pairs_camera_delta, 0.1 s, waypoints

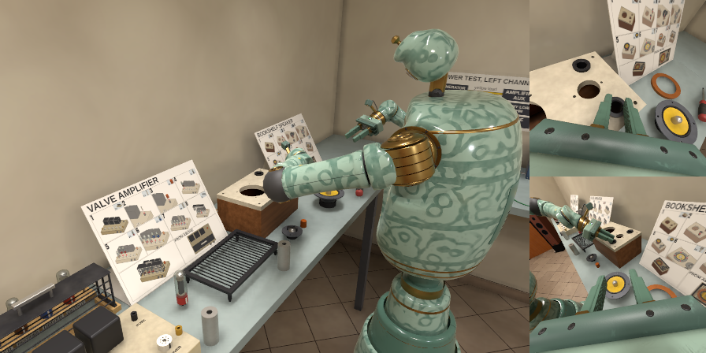R 359 -163 1558, -81 55 -19, -44 -37 82, 40. L 81 -5 1451, -16 21 97, 98 -7 17, 22. Base. Camera 735, 0 -92 -40

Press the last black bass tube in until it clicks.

R: position x=+0 y=+0 z=+0 | L: position x=+0 y=+12 z=+5 rotation rx=+0.7 ry=-0.3 rz=+0.2 | base forward=+0 left=+0 turn_left=+0.0
